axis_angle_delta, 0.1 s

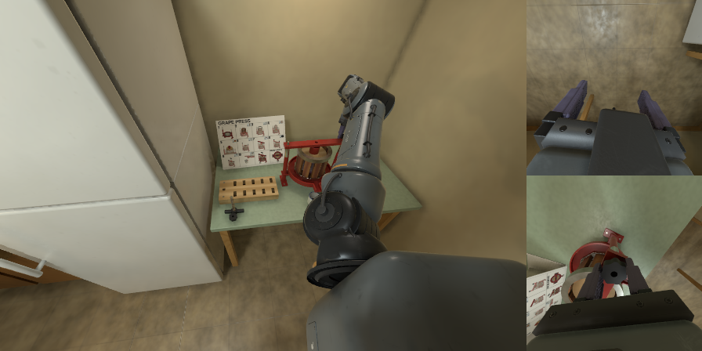R -182 -858 1026, 0 1 -100, -72 69 1, 41. L 351 161 773, 0 0 -100, 0 -100 0, 94. Base. Head -85 46. Camera 167 -79 1531, 6 -69 -72, -100 -8 0

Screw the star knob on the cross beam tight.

right position: -0.3 -0.4 0.0; rotation: -0.02 0.02 -1.00 26.0; gripper: 3.5
left position: -0.1 -0.2 0.0; rotation: -0.90 0.44 0.01 0.1
base: 0.0 0.0 0.0
head: 0.2 0.0
